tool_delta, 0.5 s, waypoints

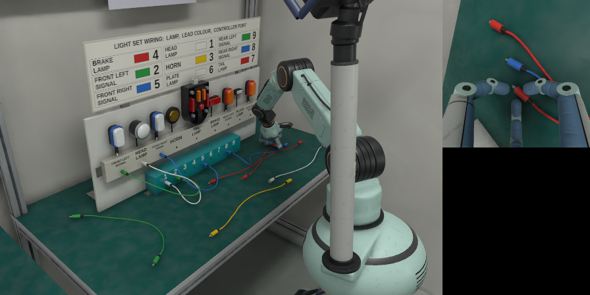R 273 761 1588, 34 86 39, -56 52 -65, 25, tips 0 -21 133, 18 11 132, -18 10 132. Base. Camera 774, 1 44 90, 100 -2 0

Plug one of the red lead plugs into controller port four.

R500501509500500500482t500510500i492495500m507496500
